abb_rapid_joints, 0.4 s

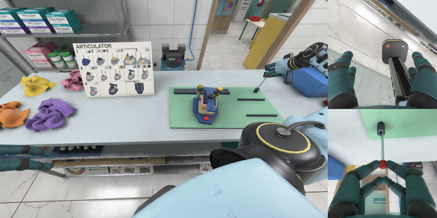R joints 71 111 -82 57 -65 47 68, 276 -852 147, 52 -40 -76, 61 79 0, 8, tips 19 -11 131, 19 13 131, -19 6 128, -19 -6 128. L joints 125 65 -101 127 -65 98 -27, 350 215 214, 0 0 -100, 0 -100 0, 112, tips 19 66 131, 19 -66 131, -19 -66 131, -19 66 131. Torso joints 676. Base. Head -33 50. Camera 116 -44 513, 54 -35 -76, -55 -84 0
T_ROB_R: MoveAbsJ [71.3,111.0,-81.6,57.3,-65.4,46.8,68.1], vmax, fine, tool0;
T_ROB_R: g_MoveTo 8.4;
T_ROB_R: Set_thumb [18.9,-11.2,131.1];
T_ROB_R: Set_index [18.6,13.4,131.0];
T_ROB_R: Set_middle [-18.6,6.4,128.3];
T_ROB_R: Set_ring [-18.6,-5.9,128.2];
T_ROB_L: MoveAbsJ [125.1,64.8,-100.9,127.5,-65.4,97.7,-27.0], vmax, fine, tool0;
T_ROB_L: g_MoveTo 111.7;
T_ROB_L: Set_thumb [18.6,66.1,131.0];
T_ROB_L: Set_index [18.6,-66.1,131.0];
T_ROB_L: Set_middle [-18.6,-66.1,131.0];
T_ROB_L: Set_ring [-18.6,66.1,131.0];
Set_torso [676.4];
Set_base [0.0,0.0,0.0];
Set_head [-33.2,49.7];

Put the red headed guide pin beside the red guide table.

T_ROB_R: MoveAbsJ [77.6,123.9,-80.2,79.5,-64.0,53.8,60.3], vmax, fine, tool0;
T_ROB_R: g_MoveTo 0.0;
T_ROB_R: Set_thumb [18.9,-2.4,127.8];
T_ROB_R: Set_index [18.6,-0.5,125.1];
T_ROB_R: Set_middle [-18.6,1.1,126.0];
T_ROB_R: Set_ring [-18.6,0.1,125.5];
T_ROB_L: MoveAbsJ [125.1,64.8,-100.9,127.5,-65.5,97.6,-27.1], vmax, fine, tool0;
